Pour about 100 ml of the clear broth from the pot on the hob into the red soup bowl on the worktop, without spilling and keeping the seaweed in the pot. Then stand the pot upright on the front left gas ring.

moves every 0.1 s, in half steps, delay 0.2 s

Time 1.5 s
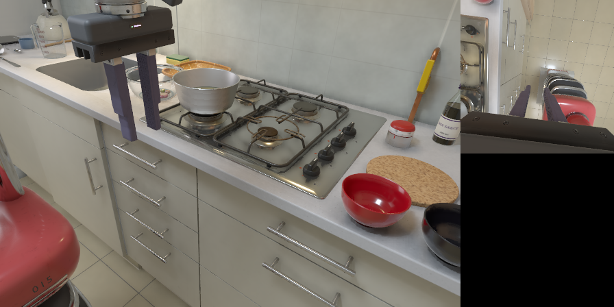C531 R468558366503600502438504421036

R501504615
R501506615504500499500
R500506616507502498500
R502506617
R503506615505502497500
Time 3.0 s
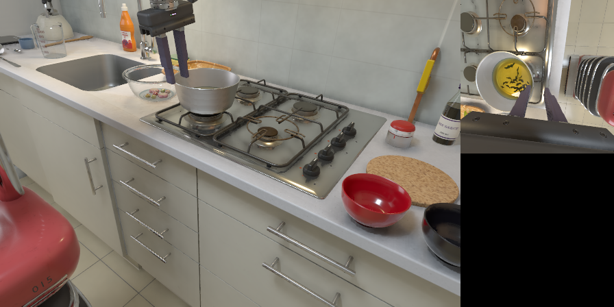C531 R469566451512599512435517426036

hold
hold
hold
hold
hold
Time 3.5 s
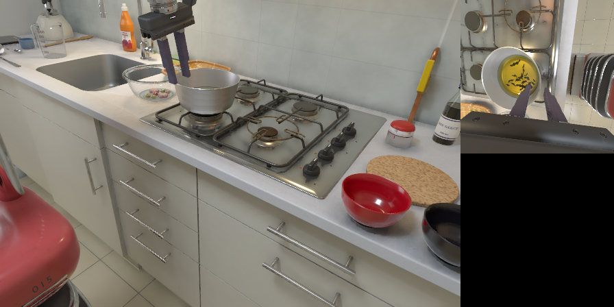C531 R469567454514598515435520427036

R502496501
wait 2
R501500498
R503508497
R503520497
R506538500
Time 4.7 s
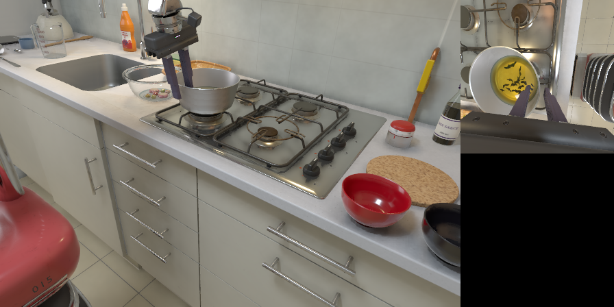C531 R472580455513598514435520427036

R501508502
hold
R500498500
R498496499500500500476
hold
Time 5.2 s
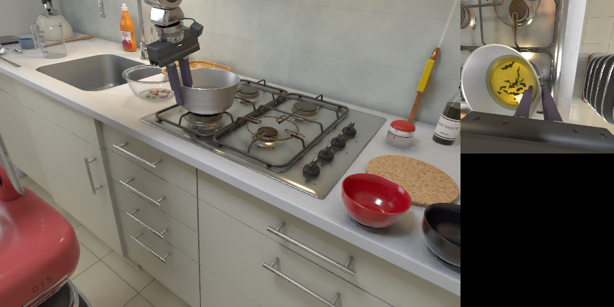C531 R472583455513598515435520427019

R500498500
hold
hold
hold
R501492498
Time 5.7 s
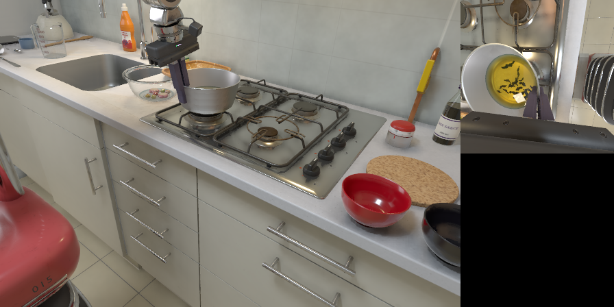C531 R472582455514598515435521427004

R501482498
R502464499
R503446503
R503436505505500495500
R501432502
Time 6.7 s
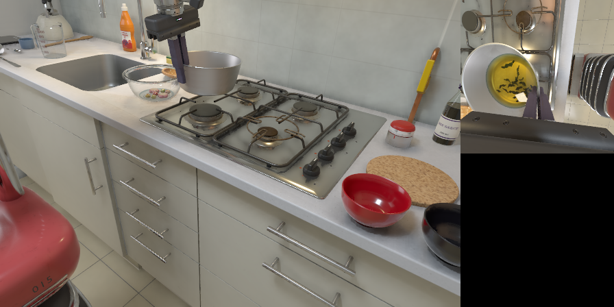C531 R472568455512598513434518427004

hold
R504492495505500495500
R508490486505502495500
R514488473506506493500
R522488460505508495500
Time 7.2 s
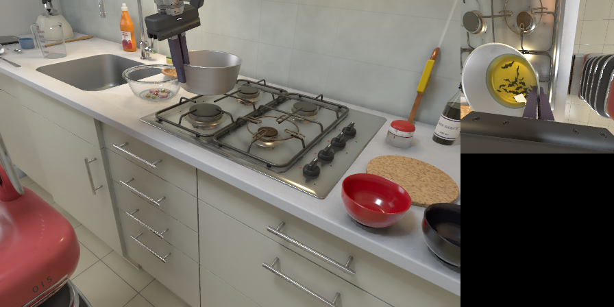C531 R473567453512598514434519428004

R530486444505512495500
R539486430504518495500
R542486416504524495500
R546486409503528497500
R551488408503532497500
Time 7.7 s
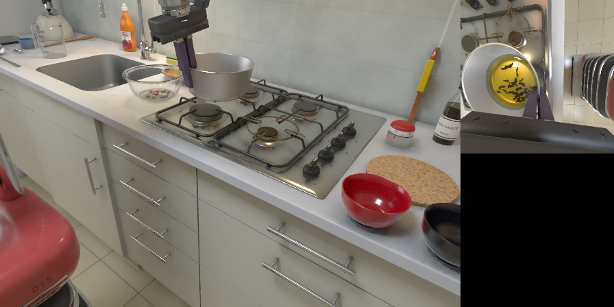C531 R481566437515598513425520437004

R550488412502532494500
R549488416502530494500
R548488420501530496500
R549488422499532496500
R549488422495532496500
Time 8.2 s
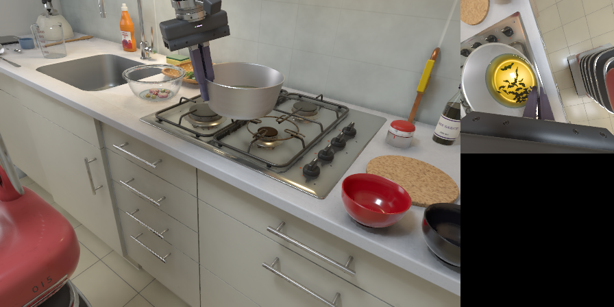C531 R493565414518598508410519462004

R549488422492530498500
R549488422490528499500
R549488422488526499500
R551488421486526498500
R554490418484526498500
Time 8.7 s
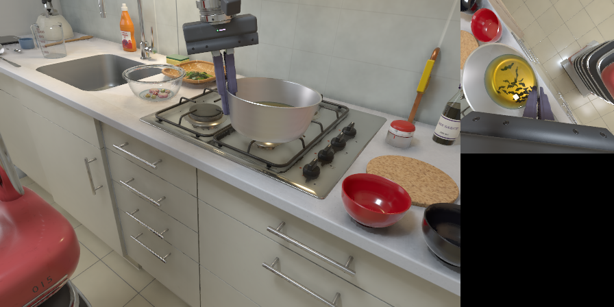C531 R507564391514599493401513489004

R555492416482524499500
R557494410479522500500
R559496409477520500500
R557496408478516498500
R554496411480512498500
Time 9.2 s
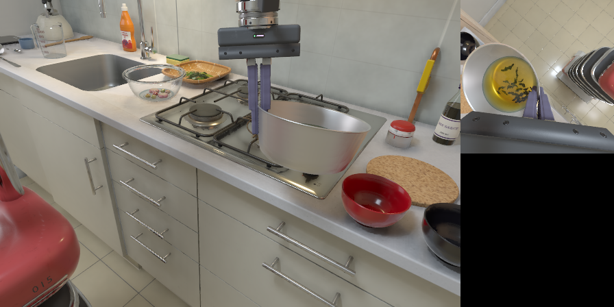C531 R521564367506596473401509509004

R548496418480510498500
R543498427482508499500
R538498438484506498500
R534498447487506496500
R526496460488504497500
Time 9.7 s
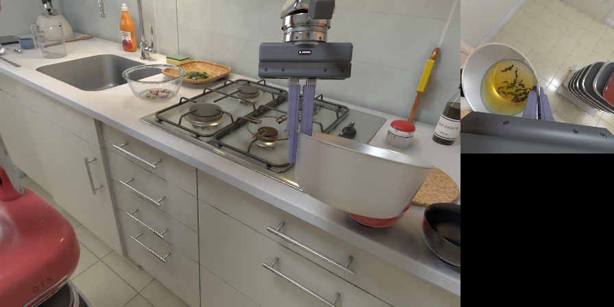C531 R531565349500592460402507516004

R521496471491504495500
R516496482
R510494488495502495500
R505492495
R502492499495500495500
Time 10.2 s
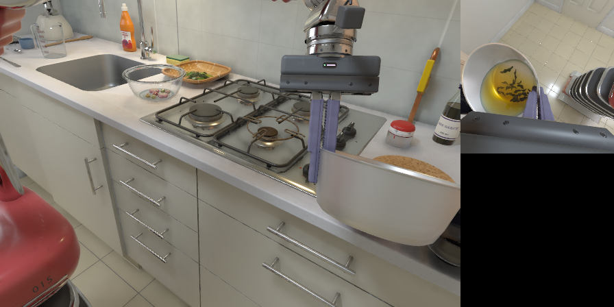C531 R536566341498589455402508520004

hold
hold
R501492502497500495500
hold
R500492500495500495500
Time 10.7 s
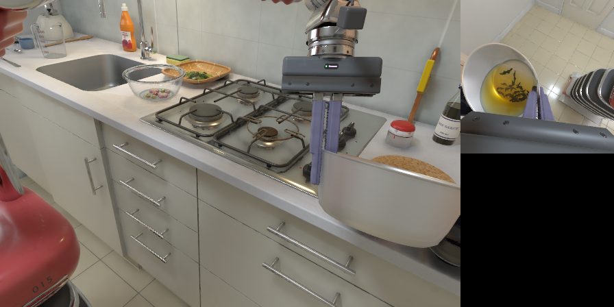C531 R536566341498589454402508519004

R500492500
R501494502495500496500
R502494501493500496500
R502496501490500497500
R499496502490500497500
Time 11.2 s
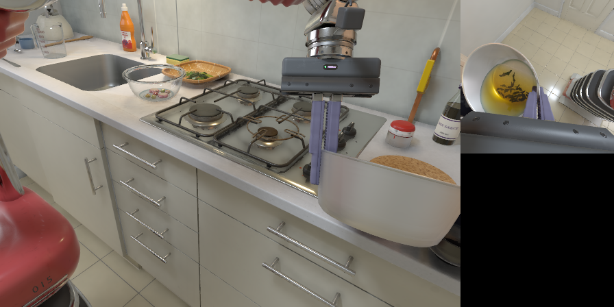C531 R536567340498587450402508519004

R501498502492500500500
R502496501492502500500
R502496501490502499500
R501494502490500497500
R501494502490498497500
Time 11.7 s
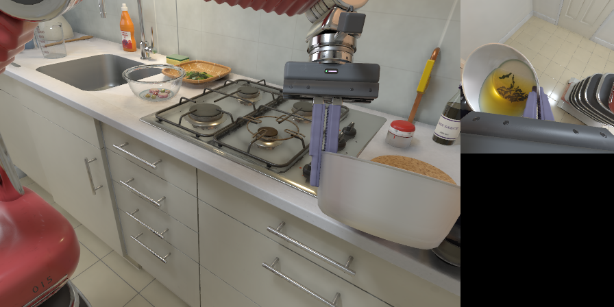C531 R536568341494583445402506520004

R501490502492500498500
R501490502492500498500
R501490502494500498500
R501492502495500496500
R502492501495500496500
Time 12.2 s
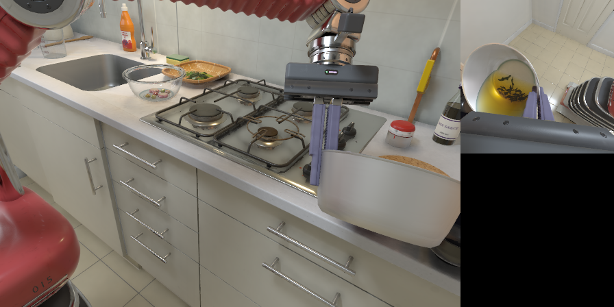C531 R536567341492580440402504519004

hold
hold
R502490501495500495500
hold
R501492502497500497500
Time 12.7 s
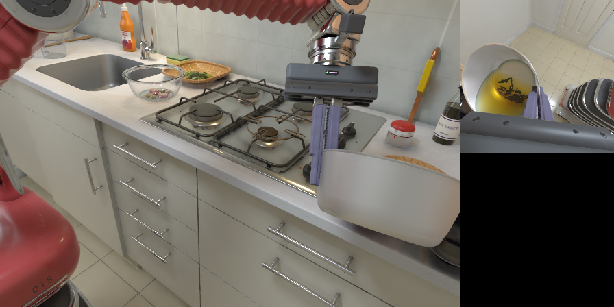C531 R536567341492578438402505519004

R501492502497500497500
hold
R501492502
R501492502497500497500
R501492502495500496500
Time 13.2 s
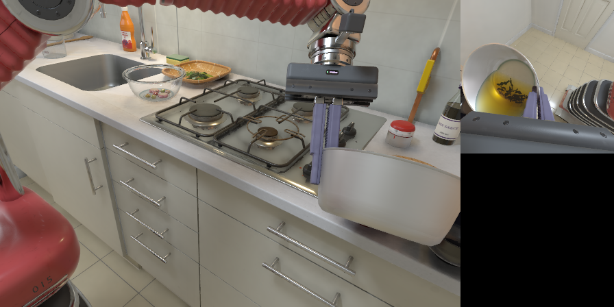C531 R536567341491578438402504519004

R501492502495500496500
hold
R502492501497500497500
hold
R501492502495500496500
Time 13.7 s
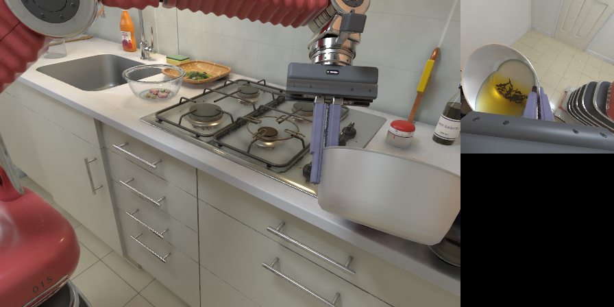C531 R536567341490576436402503519004

R501490502
hold
R501492502497500495500
R501492502
R501492502495500496500
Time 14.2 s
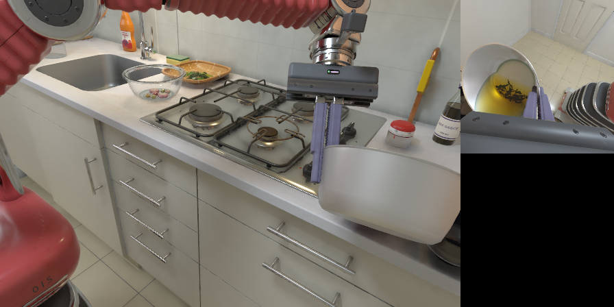C531 R536567341490576435402503519004

hold
R501492502497500497500
R501490502497500497500
hold
hold
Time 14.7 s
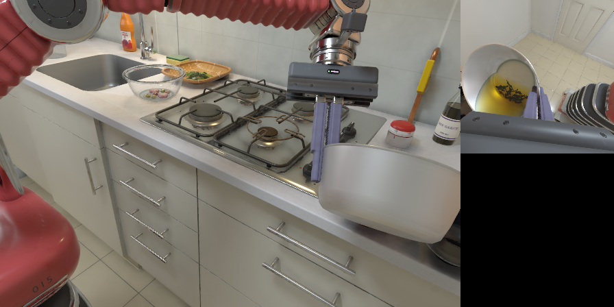C531 R536566342489574434402502519004

R500494500500500494500
R501496498504500493500
R499498498509500490500
R497498497512500489500
R499496498512500487500
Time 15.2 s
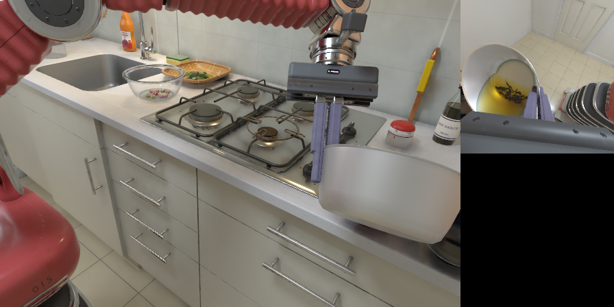C531 R536567341490577437402503519004

R499498498512502489500
R499496498509502490500
R501494498504500493500
hold
hold
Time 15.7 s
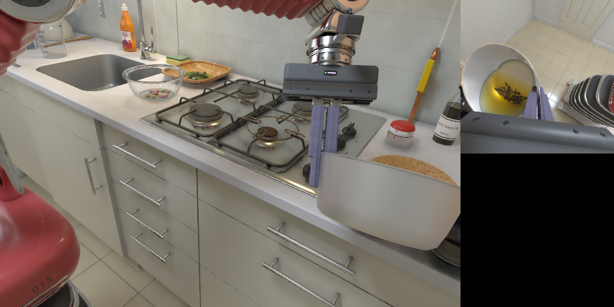C531 R536568341495584445402507519004

hold
R496490501502498494500
R491486504505496491500
R482480505512492489500
R475478514516488488500
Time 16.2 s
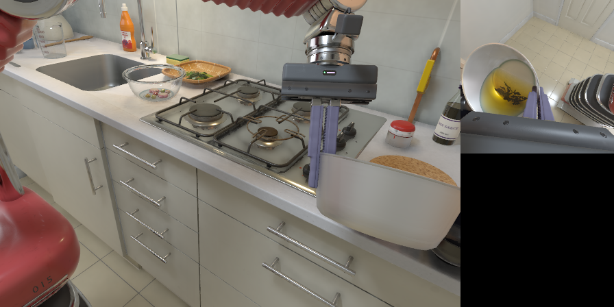C531 R535567341497585447402507518004

R470476525521484485500
R465478542523482484500
R461482558525482486500
R459490572526482489500
R459496580528482489500
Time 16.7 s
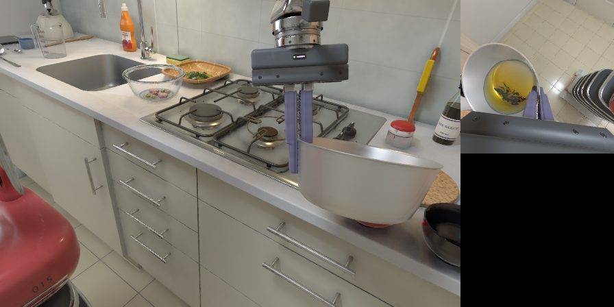C531 R527564349511593466401514505004

R460496584528484489500
R459496586527484491500
R458498588527482491500
R458496588529482492500
R460496590529482494500
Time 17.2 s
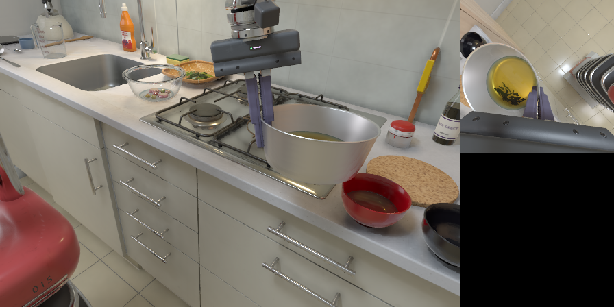C531 R515566373520598497403520490004

R460494589528482496500
R458496590528482496500
R458494590530482496500
R458494590530482498500
R458492588532482499500
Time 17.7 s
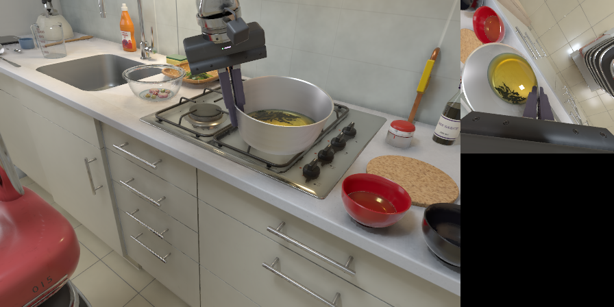C531 R504566397519595526405524479004

R457492587531482500500
R457492586527482501500
R456492583523480500500
R455492579517480499500
R455492577509480498500
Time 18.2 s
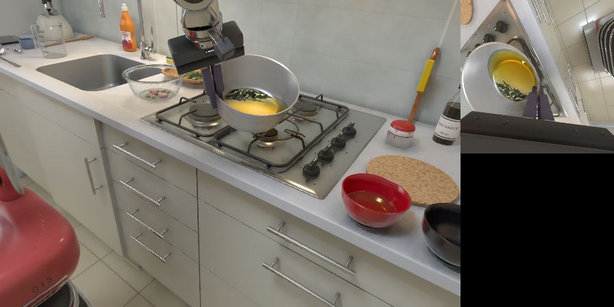C531 R492566419509587549409527469004

R457492573499480496500
R458492569494482492500
R461492566487482488500
R463494564481480486500
R463500564481478486500
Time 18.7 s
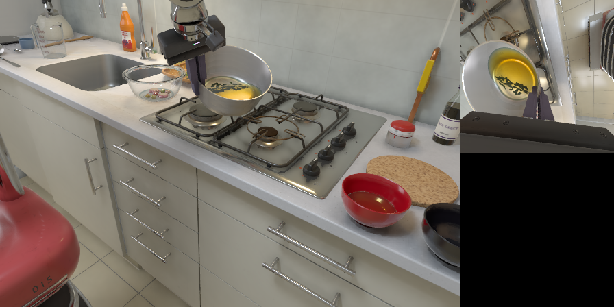C531 R481566437503590542416526452004

R466504561482480484500
R472508554480480482500
R478512548481480480500
R483518537484482483500
R489518526486484484500
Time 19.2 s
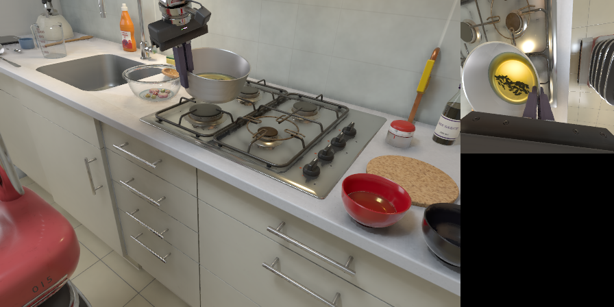C531 R474570450508597525429523434004

R493520519491488487500
R496522513494492490500
R498522506
R499522502
R500518500
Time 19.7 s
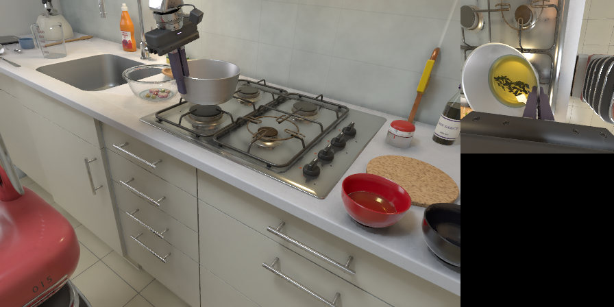C531 R472577455514598515437520425004

R502514501
R500508500
R500504500
hold
R500496500
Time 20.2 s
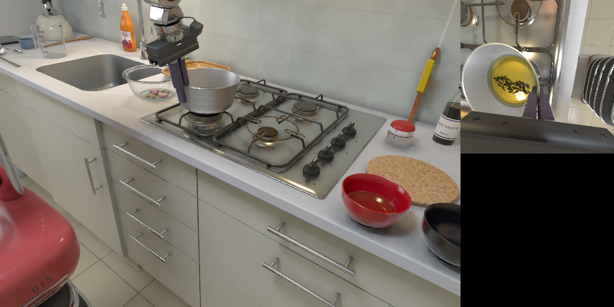C531 R472582455514598515437521425004

hold
hold
R500490500
R500486500
R497482497502506499500
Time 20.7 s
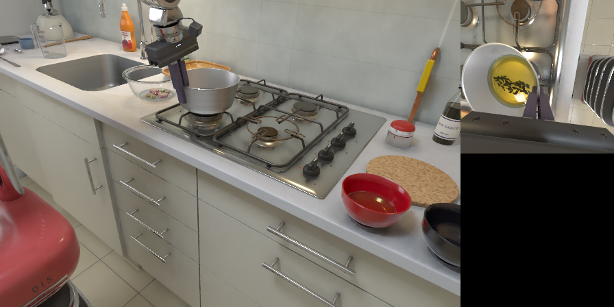C531 R472582455514598515437521425004

R494484492503512497500
R492492492505512495500
R494500492505508497500
R497502495
R499500498
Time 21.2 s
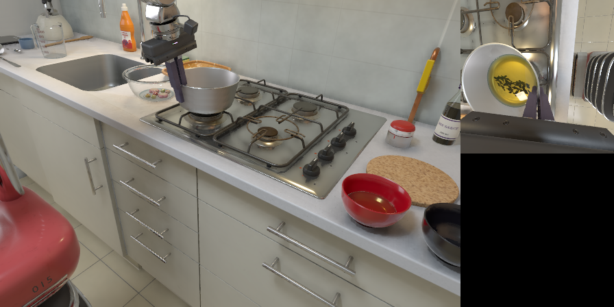C531 R470582453515598515431521431004

R499498502
R499496502
R499494502502500499500
hold
hold
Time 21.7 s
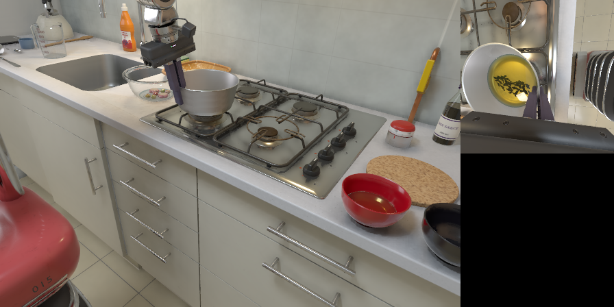C531 R470582453515598514431521431004

R502500501500500500532
hold
hold
hold
hold
